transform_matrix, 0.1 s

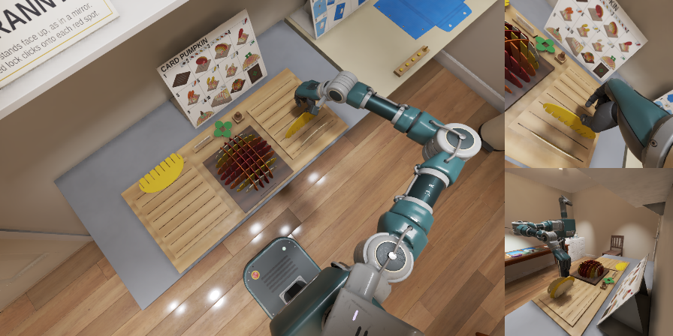R 521 -443 187, -8 0 -100, 99 11 -8, 8, tips 15 30 124, 15 63 126, 6 44 74, -10 40 66, -21 39 60. Base. Camera 272 34 1082, 20 -19 -96, -65 -76 1
matrix: -0.108 0.990 -0.085 0.521 0.994 0.108 -0.003 -0.443 0.006 -0.085 -0.996 0.187; gripper: 0.008; thumb: 0.015 0.030 0.124; index: 0.015 0.063 0.126; middle: 0.006 0.044 0.074; ring: -0.010 0.040 0.066; little: -0.021 0.039 0.060
base: 0.000 0.000 0.000

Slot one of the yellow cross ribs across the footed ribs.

matrix: -0.012 0.994 -0.104 0.523 1.000 0.012 0.000 -0.463 0.001 -0.104 -0.995 0.162
